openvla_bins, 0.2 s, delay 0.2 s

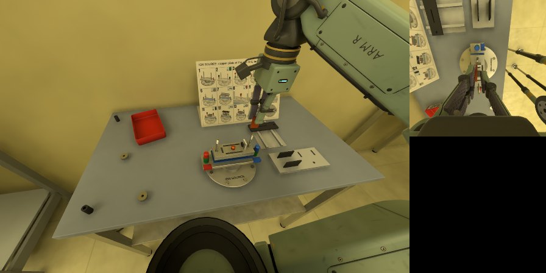R 151 -58 396, 0 69 73, 11 72 -68, 11. Base. Head 2 45. Camera 1329, 0 -70 -71

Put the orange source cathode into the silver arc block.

121 129 127 128 108 107 16 128 128 128 128 128
